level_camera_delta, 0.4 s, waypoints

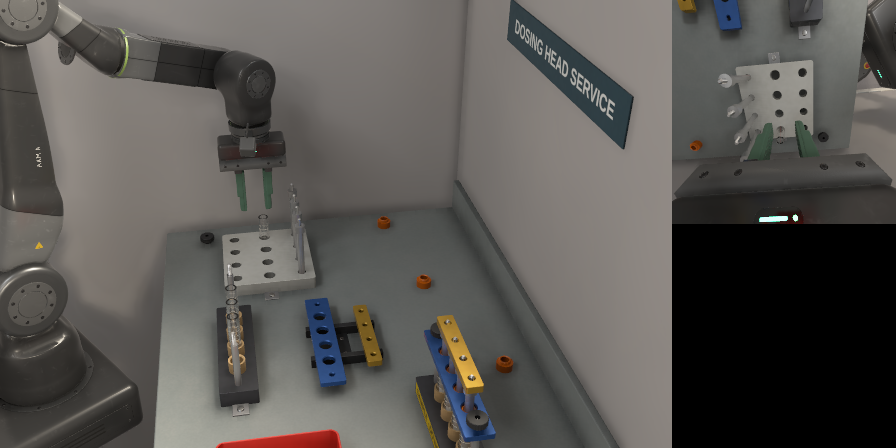R -153 680 1217, 0 100 -1, -99 0 -15, 31. Camera 809, -1 51 86, 100 2 0

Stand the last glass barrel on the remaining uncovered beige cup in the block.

R503532555501501499500
